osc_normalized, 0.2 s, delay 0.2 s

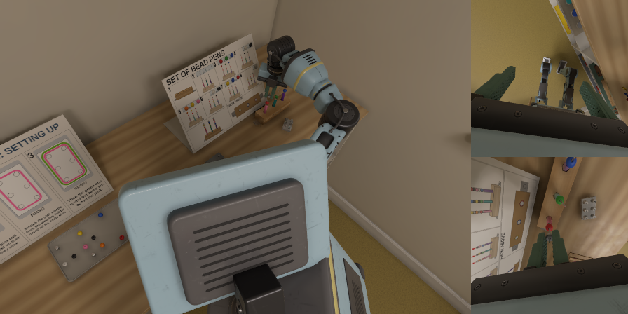R 61 -776 922, 1 0 -100, -97 23 -1, 11. L 339 135 1044, 0 0 -100, 0 -100 0, 110. Base. Camera 217 66 1741, -4 -55 -83, -100 -5 8

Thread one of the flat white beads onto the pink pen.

[0.003, 0.000, -0.047, 0.000, 0.000, 0.000, 0.52, 0.000, 0.000, 0.000, 0.000, 0.000, 0.000, -1.00, 0.000, 0.000, 0.000]
